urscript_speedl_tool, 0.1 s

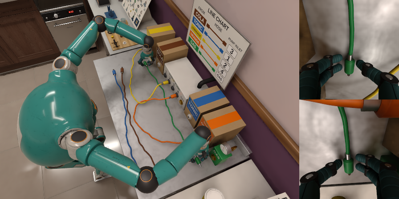R 250 977 275, 10 98 -18, 93 -2 37, 27, tips 0 -23 145, 12 21 146, -12 21 147. L -25 977 952, -7 98 18, -93 0 -38, 28, tips 0 23 145, 12 -22 146, -12 -22 146. Base. Camera 995, 0 83 55, 100 0 0

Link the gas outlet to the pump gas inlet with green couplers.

speedl(in_tool([0.000, 0.000, 0.000, 0.00, 0.00, 0.00]), a=5) # right
rq_move(215) # right
set_thumb([0.000, 0.015, 0.005]) # right
set_index([0.000, 0.000, 0.000]) # right
set_middle([0.000, -0.027, -0.005]) # right
speedl(in_tool([0.000, 0.000, 0.000, 0.00, 0.00, 0.00]), a=5) # left
rq_move(211) # left
set_thumb([0.000, -0.015, 0.005]) # left
set_index([0.000, 0.013, 0.002]) # left
set_middle([0.000, 0.014, 0.005]) # left
set_base([0.000, 0.000, 0.00])
